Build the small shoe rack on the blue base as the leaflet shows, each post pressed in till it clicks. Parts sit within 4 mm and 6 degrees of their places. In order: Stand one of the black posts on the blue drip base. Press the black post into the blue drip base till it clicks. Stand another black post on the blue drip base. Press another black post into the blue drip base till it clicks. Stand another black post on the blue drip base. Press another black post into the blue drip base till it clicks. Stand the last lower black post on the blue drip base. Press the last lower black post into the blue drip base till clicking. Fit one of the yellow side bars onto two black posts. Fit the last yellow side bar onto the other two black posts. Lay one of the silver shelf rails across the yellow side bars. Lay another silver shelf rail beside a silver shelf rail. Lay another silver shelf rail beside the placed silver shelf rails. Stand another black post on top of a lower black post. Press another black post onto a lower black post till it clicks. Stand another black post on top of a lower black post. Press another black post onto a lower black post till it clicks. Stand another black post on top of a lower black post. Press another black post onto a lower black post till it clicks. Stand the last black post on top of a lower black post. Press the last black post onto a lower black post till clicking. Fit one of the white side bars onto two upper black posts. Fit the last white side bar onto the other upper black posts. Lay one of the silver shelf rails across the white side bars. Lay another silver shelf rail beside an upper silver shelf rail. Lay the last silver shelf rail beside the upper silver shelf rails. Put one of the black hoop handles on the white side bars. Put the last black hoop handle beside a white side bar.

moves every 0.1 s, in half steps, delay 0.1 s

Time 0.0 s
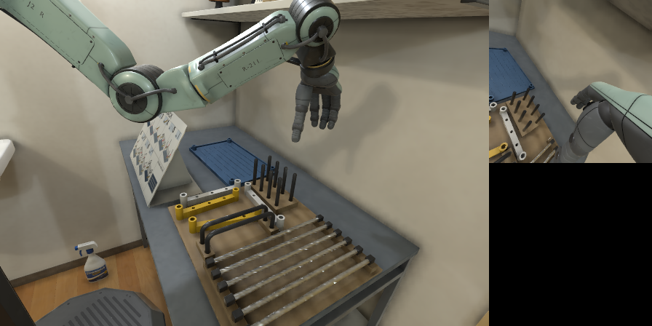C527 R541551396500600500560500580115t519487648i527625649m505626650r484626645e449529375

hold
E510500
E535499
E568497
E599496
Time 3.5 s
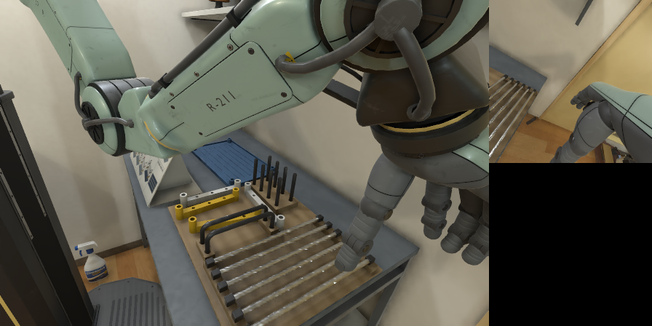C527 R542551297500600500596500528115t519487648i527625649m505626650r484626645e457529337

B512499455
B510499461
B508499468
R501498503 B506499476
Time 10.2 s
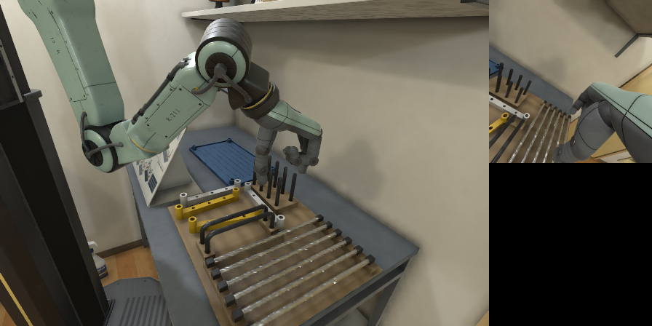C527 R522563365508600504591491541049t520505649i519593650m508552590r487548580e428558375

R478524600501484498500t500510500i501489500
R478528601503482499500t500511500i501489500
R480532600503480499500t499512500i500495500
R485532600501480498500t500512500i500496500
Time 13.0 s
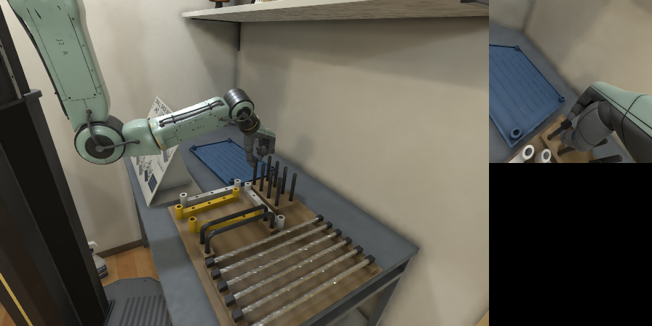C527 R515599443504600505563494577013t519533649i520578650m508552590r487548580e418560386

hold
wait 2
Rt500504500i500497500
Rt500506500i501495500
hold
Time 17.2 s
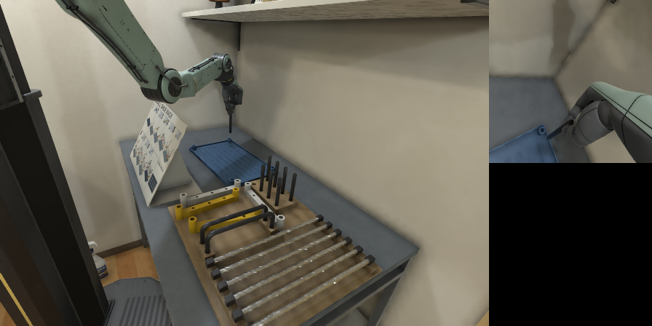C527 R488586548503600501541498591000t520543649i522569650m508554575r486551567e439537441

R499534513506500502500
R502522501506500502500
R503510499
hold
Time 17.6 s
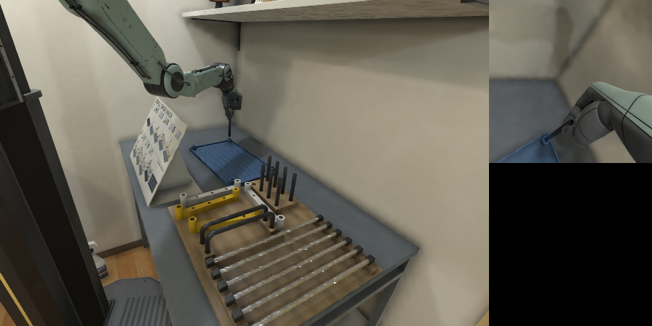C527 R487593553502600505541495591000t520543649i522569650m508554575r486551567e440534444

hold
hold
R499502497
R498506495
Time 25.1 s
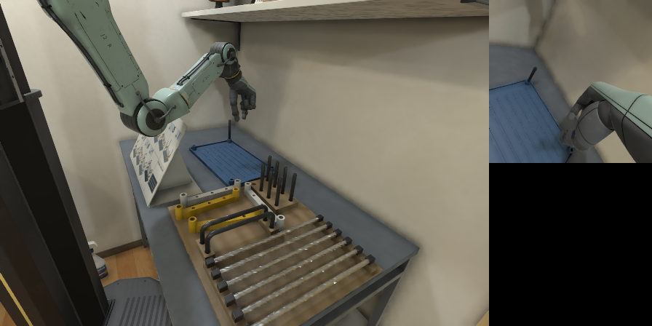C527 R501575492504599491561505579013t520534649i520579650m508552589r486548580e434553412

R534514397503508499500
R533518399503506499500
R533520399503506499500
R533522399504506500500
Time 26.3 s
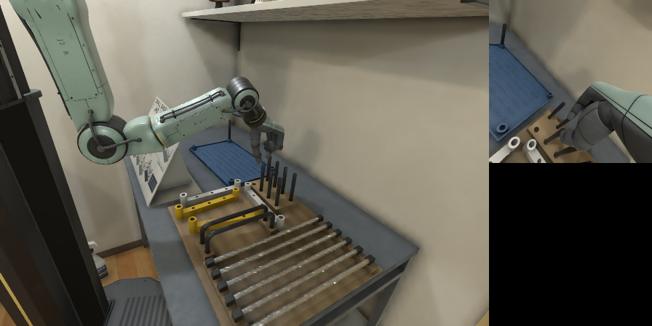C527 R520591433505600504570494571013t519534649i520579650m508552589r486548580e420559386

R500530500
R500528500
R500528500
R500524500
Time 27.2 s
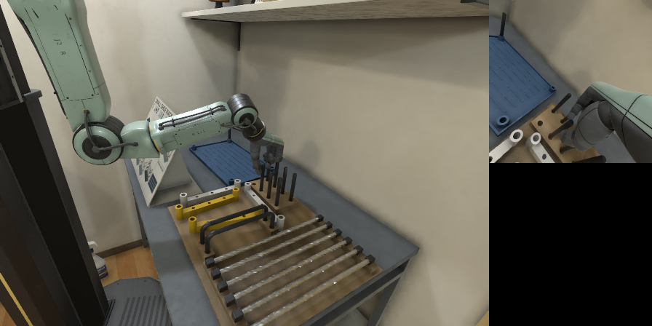C527 R520600433504600504571494570013t520534649i520579650m508552589r486548580e418560385

Ri501494500
Rt500506500i501493500
Rt500505500i501494500
Rt500505500i501494500
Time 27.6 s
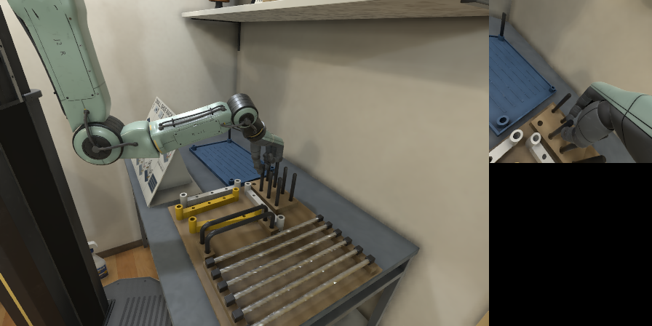C527 R520600433504600504571494570003t520540649i521572651m508552589r486548580e418560385

Rt500501500i500497500
Rt500506498i500494498m500500499r500500499
Rt501511496i502489496m500500496r500500496
Rt502515495i503486495
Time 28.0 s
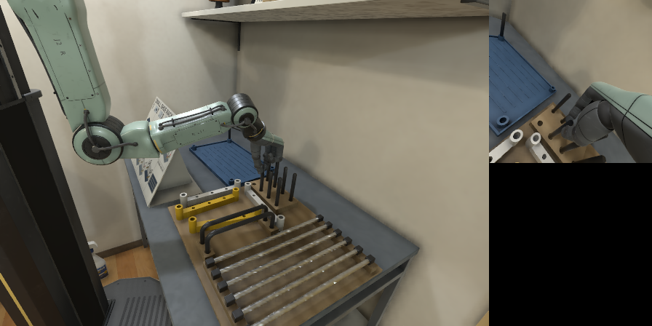C527 R520600433504600504571494570000t519542649i521569651m508552589r486548580e418560385

R500498500m500500496r500500496
R500488500t502515496i502485495m500500496r500500497
R500476500m500500496r500500497
R500470500m500500496r500501497
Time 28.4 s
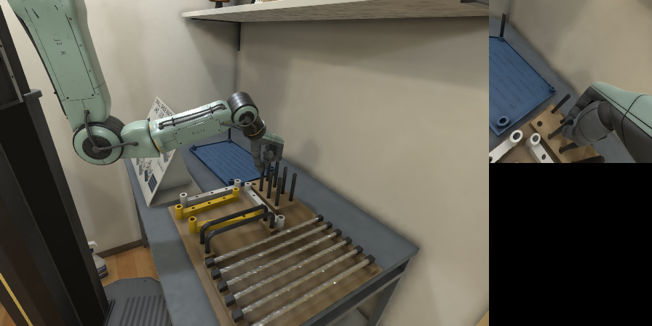C527 R520599433504600504571494570000t519543649i522569651m508553583r486548575e418560385

R499470502500498500500m500500496r500501497
R498470506500494500500
R494468515497486501500t502514495m500500497r500501497
R480464535496478500500
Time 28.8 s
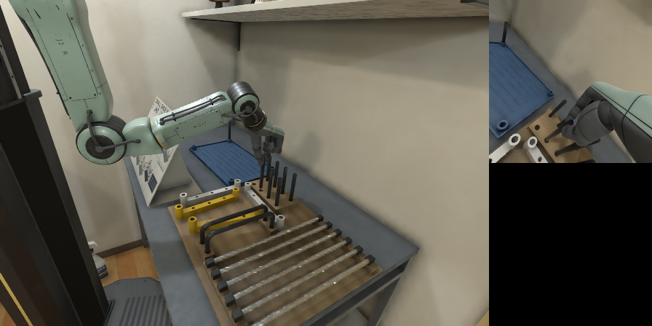C527 R519591434504600503567495574000t519543649i522569651m508553579r486549571e420559386

R464462557494472499500m500501497r500501497
R451466572496470500500
R441470581496470500500
R434476580497468501500r500502499
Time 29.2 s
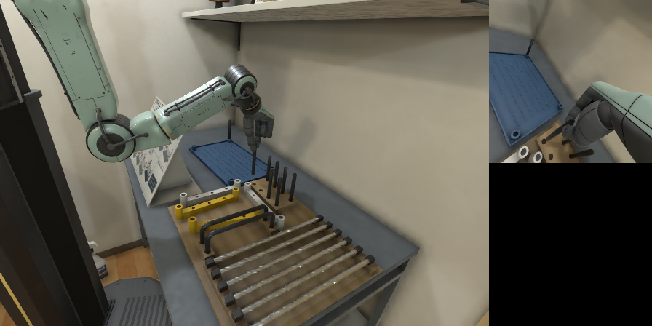C527 R511584447505600500552497585000t519543649i522569651m508554576r486550568e423559388

R433480580497470501500
R431484579499472502500
R428488580499470502500
R426492579499470502500
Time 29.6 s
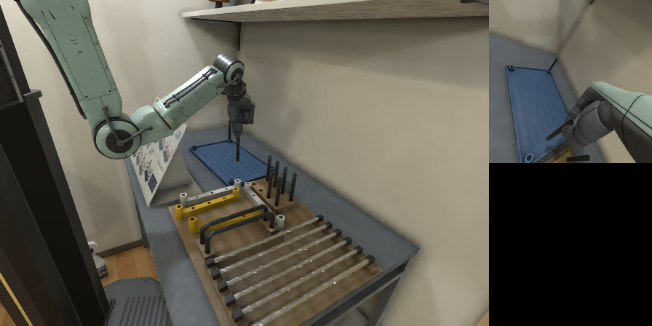C527 R496580464505600499532500595000t519543649i522569651m508554576r486552567e423559391

R426494579501472503500
R427496577501474503500
R427498577501474503500
R427500577503472503500
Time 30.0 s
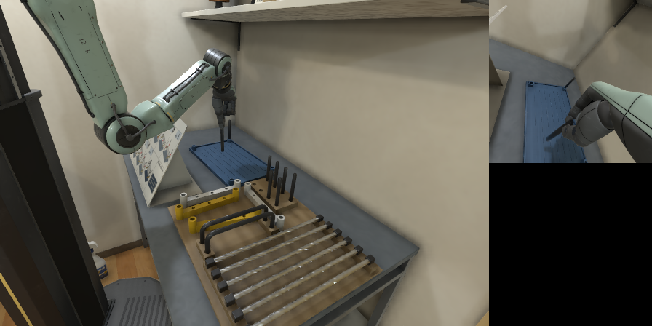C527 R478579484505600499508501600000t519543649i522569651m508554576r486552567e424558398

R427504577503472503500
R428508580503474503500
R430512581503474503500
R434514582505472504500
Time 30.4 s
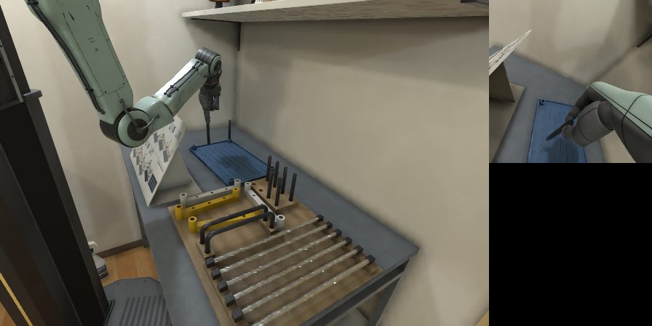C527 R464580499503600500490500600000t519543649i522569651m508554576r486552567e425557403

R438520582505472504500
R442526584505474504500t503514496
R447530582505474504500
R462536568505474504500
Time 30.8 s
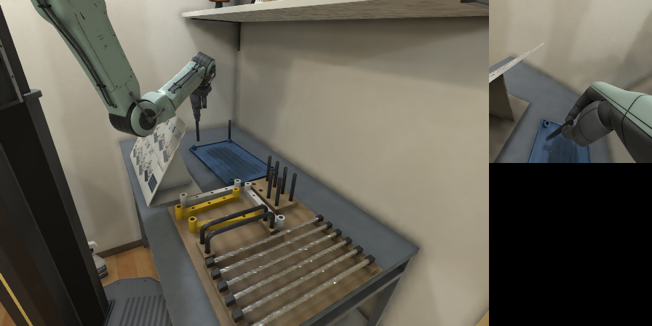C527 R450585517501600502470498595000t520543649i522569651m508554576r486552567e426554414

R474538550507478503500
R488534528506486502500
R498528510504492502500
R502516501
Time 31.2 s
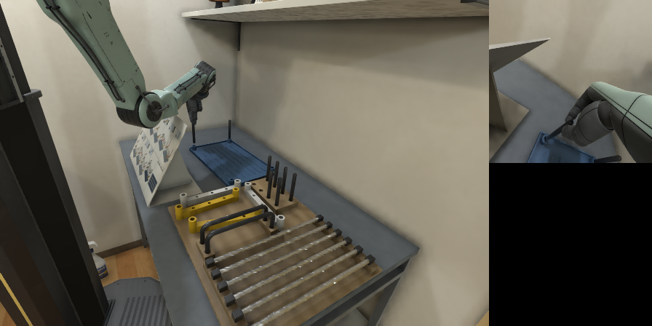C527 R445592526498600504456495590000t520542649i522568651m508554576r486552567e428551421

hold
R500500500
hold
hold
R497502501
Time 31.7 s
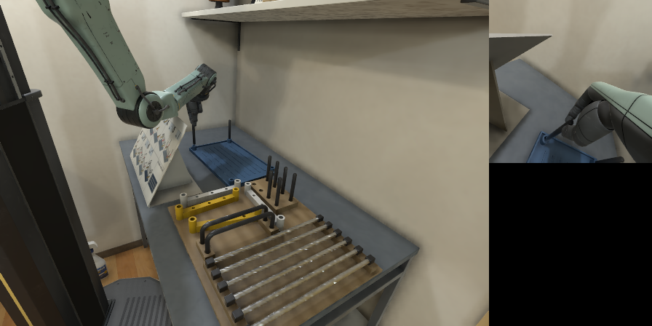C527 R445593526498600505456494589000t520542649i522568651m508554576r486552567e428551421

R497504501
R497506501
R500508500
R500510500
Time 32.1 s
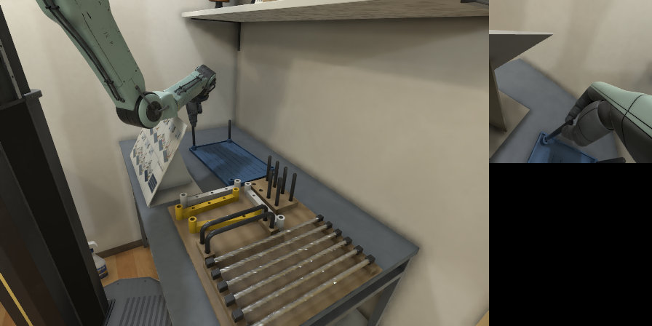C527 R445595527498600505456494589000t520542649i522568651m508554576r486552567e428551421

R500512500
R500512500
R501510498
R501510498502500501500
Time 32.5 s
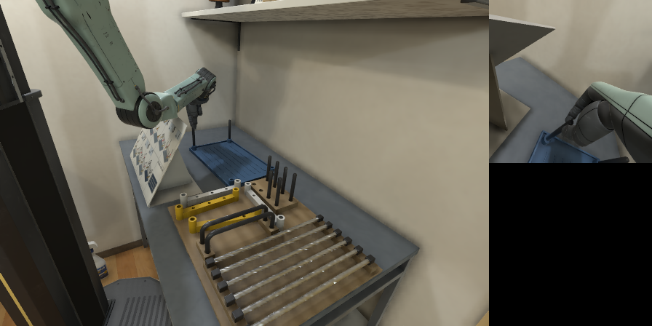C527 R445597527498600505456494590000t520542649i522568651m508554576r486552567e428551421

R501510498t504515495i502486495
R501510498
R501510498
hold
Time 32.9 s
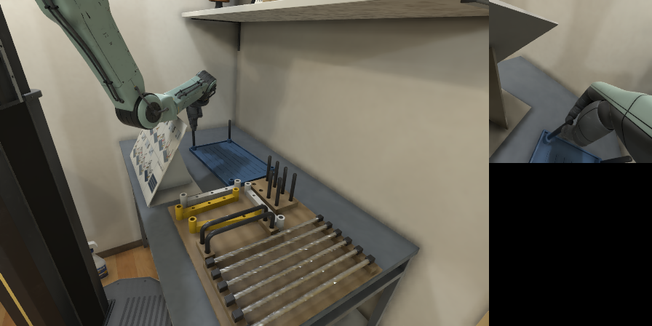C527 R445600526498600506456493589000t521543649i522569651m508554576r486552567e428551420

R501502498
hold
R500500500
Rt501511497i501489496
Rt500504499i500496499
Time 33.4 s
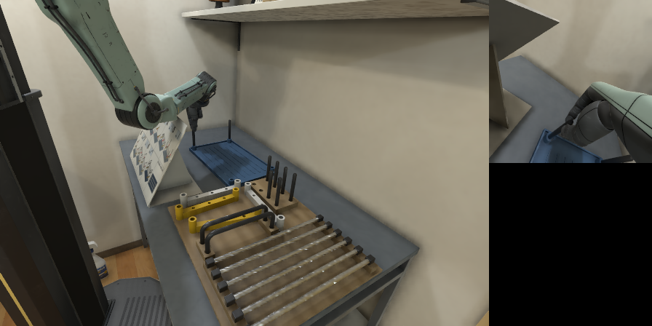C527 R445600526498600506456493589000t521543649i522569651m508554576r486552567e428551420

Rt500499500i500501500
hold
Rt501499500
Ri500501500
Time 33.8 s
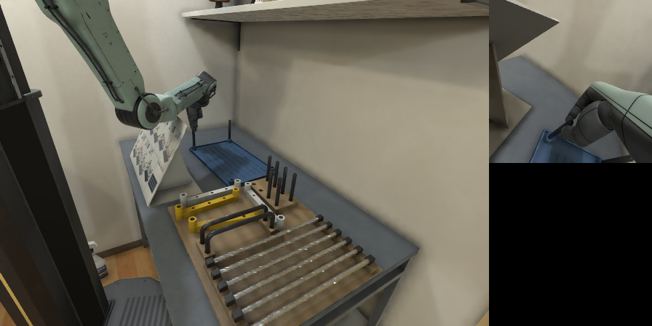C527 R445600526498600506456493589002t520541649i522570651m508554576r486552567e428551420

Rt501497500i500503500
Rt499493499i499508499m500499503r500498503
Rt499492499i499509499m500500505r500497507
Rt499495500i499506500m500497507r500497508
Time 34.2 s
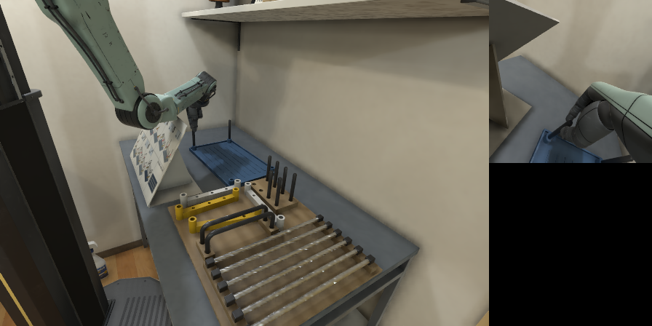C527 R445600526498600506456493589006t521538649i522573651m508553576r486552568e428551420

Rm500499508r500498508
Rt499500500m500500505r500499506
R500498500i500499500m499501505
R500486500
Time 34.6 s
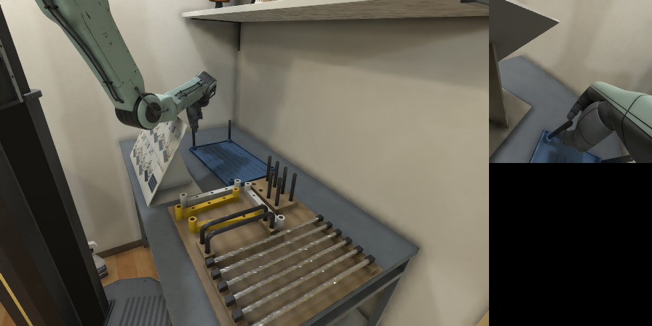C527 R445600526498600506456493589014t520533649i521580651m508552585r486548578e428551420

R501474498m500500503
R502470494m500501502
R506474487
R509482480
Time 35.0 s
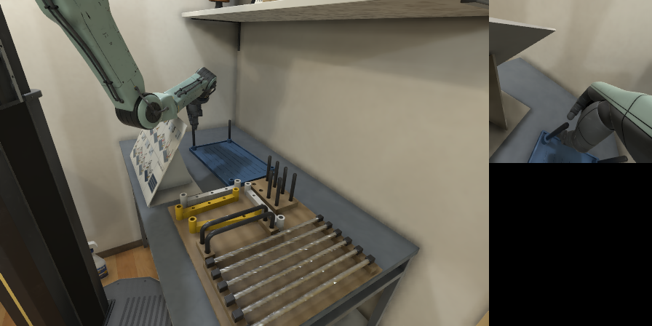C527 R445595526498600506456493589013t519533648i521579650m508552588r486548579e428551420

R512490477
R511500481
R505504489
R502510494
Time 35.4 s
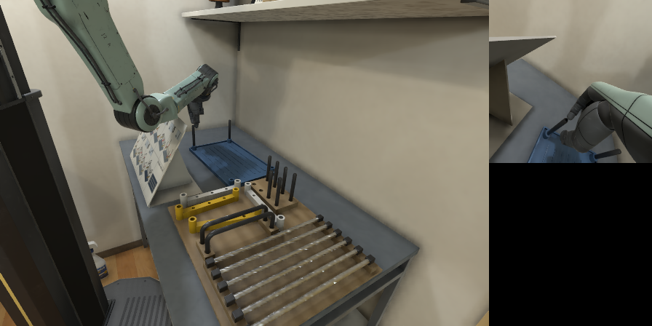C527 R447593522498600506456493589014t519533648i521579650m508553589r486548579e428552417

R501512498
R501514498
R502520496
R502524496i499500500
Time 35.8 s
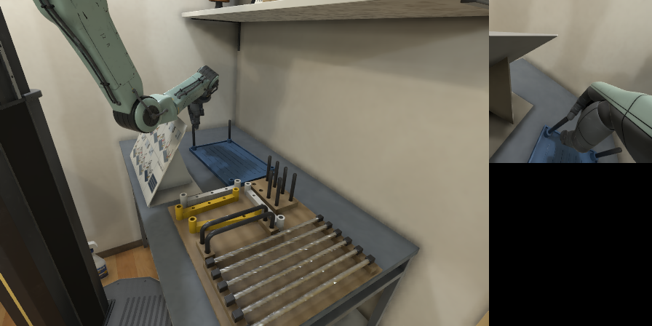C527 R448594521498600507456493589013t519533648i521578650m508553589r486548579e428552417

R501528498
Ri499500500
hold
hold
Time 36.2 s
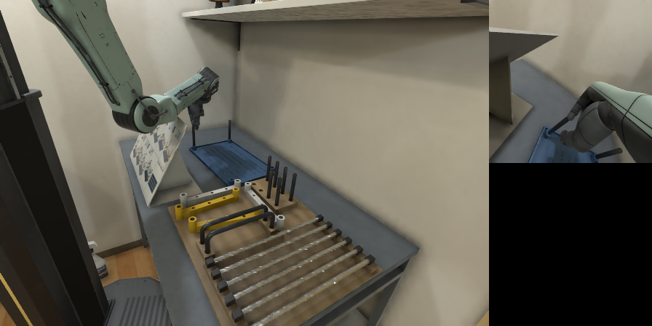C527 R448594521497600509456491589013t519533648i520578650m508553589r486548579e428552417

R502510496
R502492496
R503474499496506498500i499500500
R504460495496514498500i499500500
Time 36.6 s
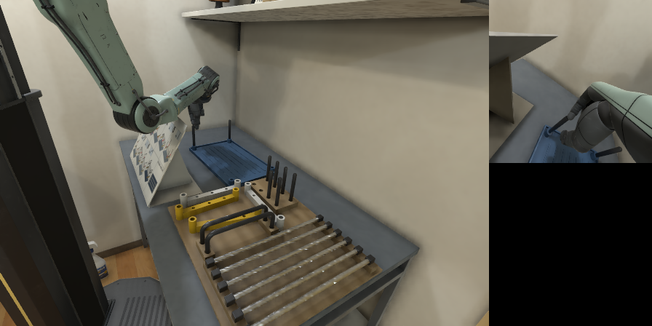C527 R448593521497600507456493590014t519533648i520579650m508553589r486548579e428553416

R516460479496522498500i500499500
R530466465496528498500
R541474455496534500500
R548482451494536499500
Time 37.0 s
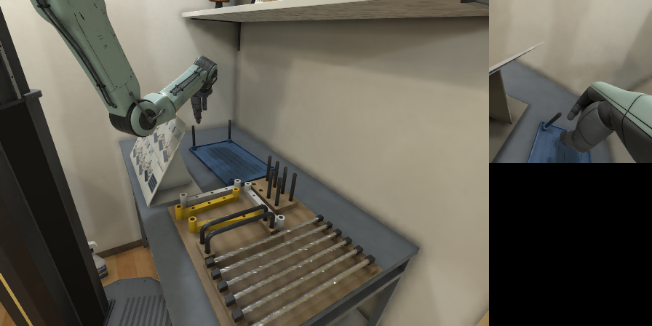C527 R453585515499600505473495596013t519533648i520579650m508553589r486548579e427554413

R549486447494536498500
R550488445496536498500
R550492445496536498500
R550494445496534498500
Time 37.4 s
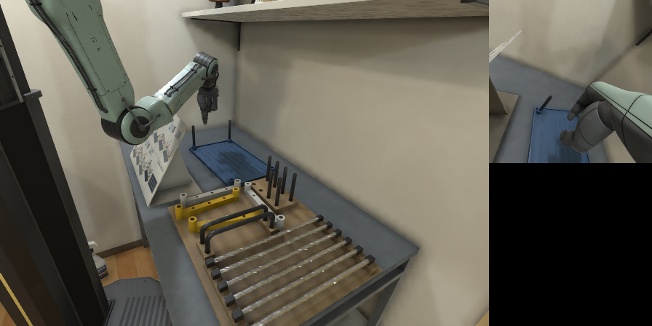C527 R464582503500600502501498600013t519533648i520578650m508553589r486548579e425556406

R549498447496534498500
R549498447496536498500
R547500442496536498500
R548500440499536497500
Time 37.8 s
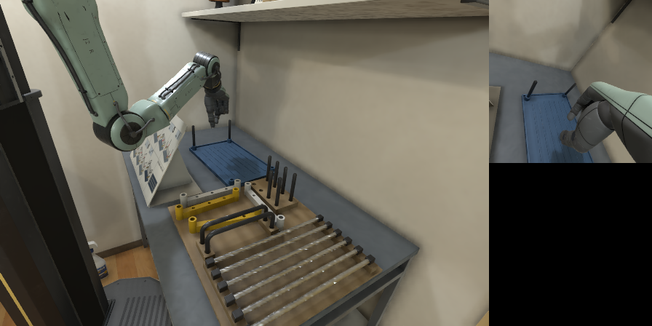C527 R475581491501600500528500596013t519533648i520578650m508553589r486548579e422558399

R549502438499536497500
R549502438498536499500
R549502436498536499500
R551504433497536497500
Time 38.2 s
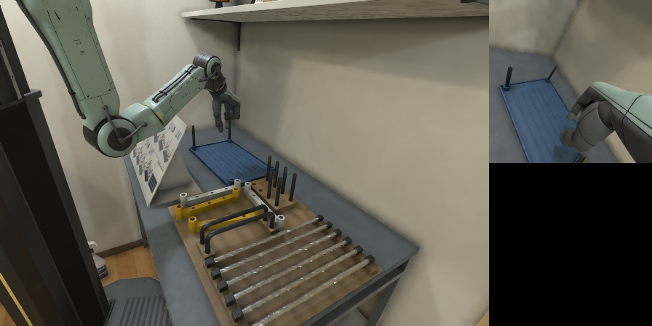C527 R487581476501600499556500583013t519533648i520578650m508553589r486548579e419559392

R552506431499536497500
R552506431499536497500
R553506429499536497500
R553506427499536497500
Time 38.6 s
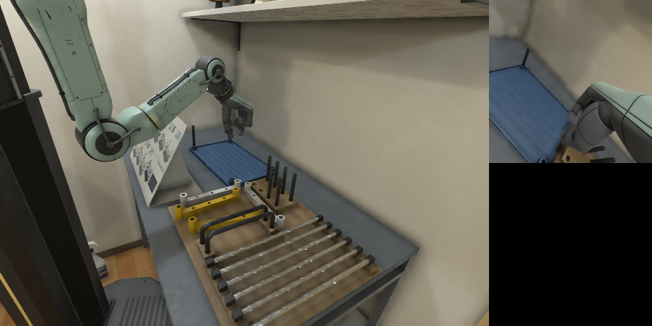C527 R497582462502600499574499567013t519533648i520578650m508553589r486548579e416559388

R553510427499536497500
R553510427501536498500
R553512427502536496500
R553512427500534496500
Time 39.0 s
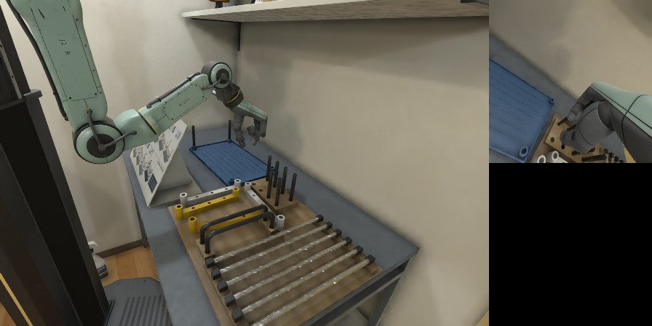C527 R509584446503600500590498544013t519533648i520578650m508553589r486548579e415560386

R551514428499534497500
R550514430502536496500
R547518438502536496500
R541520446499532497500
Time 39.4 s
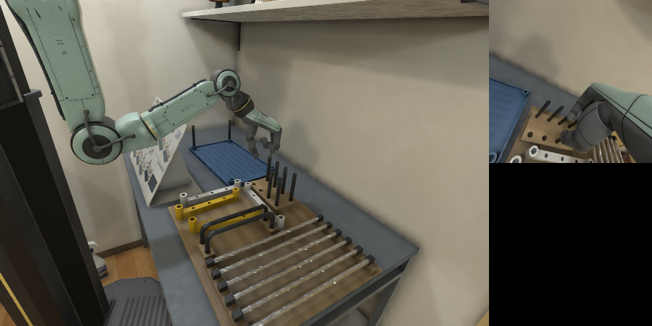C527 R520587430504600500598496518013t519533648i520578650m508553589r486548579e415560385

R530520461499526497500
R519522476501520498500
R509524489501512498500
R502526496499506497500
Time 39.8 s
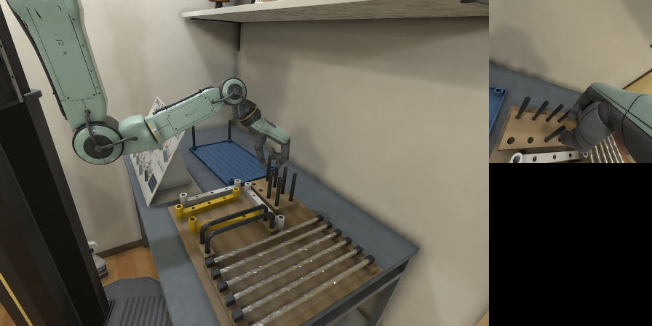C527 R526592423505600500600495500013t519533648i520578650m508553589r486548579e416560386

R498528499
R499528502
R499526502
R500522500
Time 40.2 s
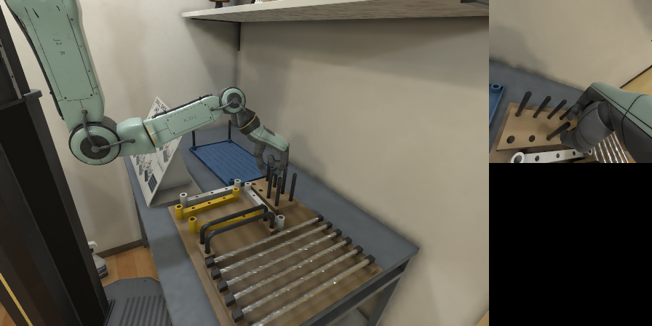C527 R526598423506600500600494499013t519533648i520578650m508553589r486548579e414560385

R500514500
hold
R500500500
hold
Rt500501500i500498500
Rt500504500i501495500
Ri501494500
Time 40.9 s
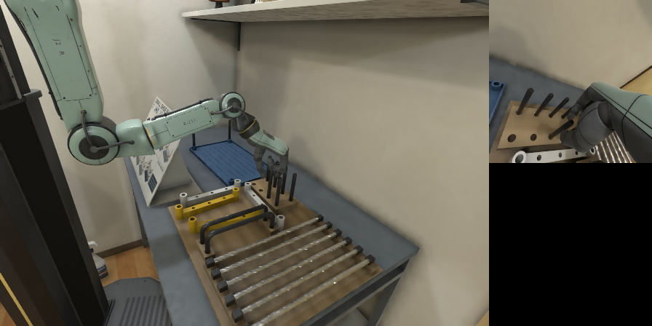C527 R526600423506600500600494499013t519533648i520578650m508553589r486548579e414560385

Rt500504500i501494500
Rt500503500i500495500
Rt500503500i500495500
Rt500503500i501494500
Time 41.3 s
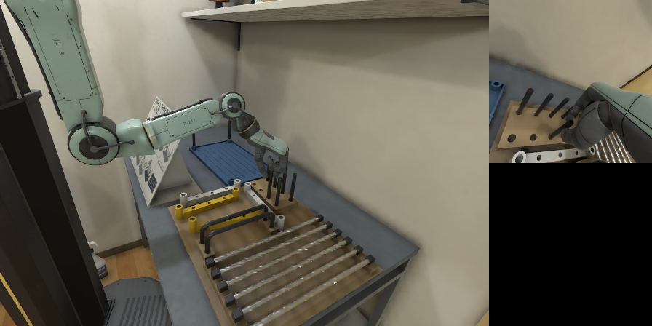C527 R526600423506600500600494499004t520538648i521570650m508553589r486548579e414560385

Rt500503500i501494500
Rt500502500i501497499
Rt501507498i501492497m500500498r500501498
Rt501513496i502488495m500500496r500500496
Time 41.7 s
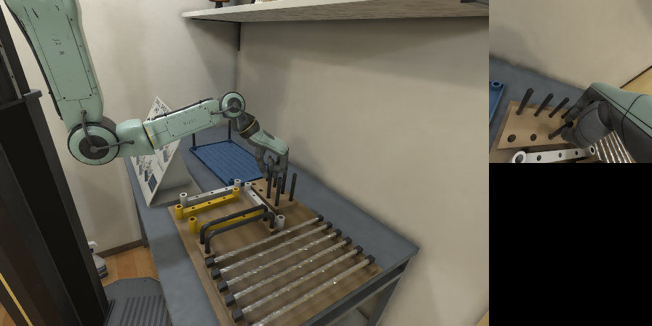C527 R526600423506600500600494499002t520539649i522567651m508553589r486548579e414560385

Rt501514496i502487495
R500498500t501515496i502486495m500500496r500500497
R500488500m500500496r500500497
R500478500m500500496r500501497
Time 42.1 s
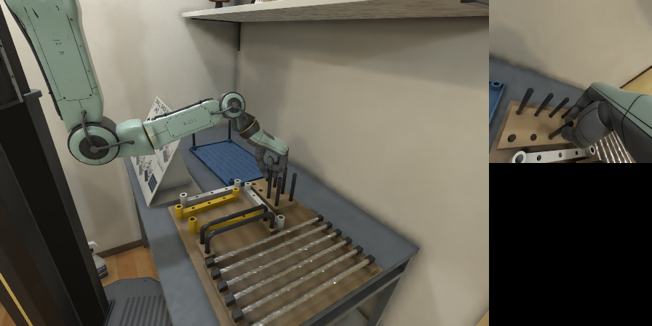C527 R526600423506600500600494499000t519540648i522567650m508553584r486548575e414560385

R500472500m500500496r500501497
R500470500t502513496m500500496r500501497
R499468506501494503500
R497466516503488508500m500500497r500501497
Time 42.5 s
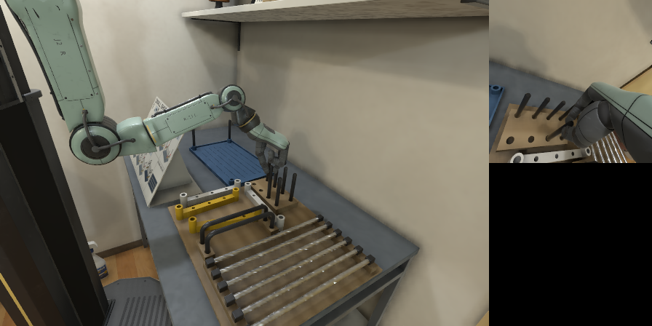C527 R526595423506600500600494499000t519541648i522567650m508553580r486550572e415560385

R490464537504482511500
R483466558504476511500m500501497r500501498
R480470576505470513500
R481478590505466513500
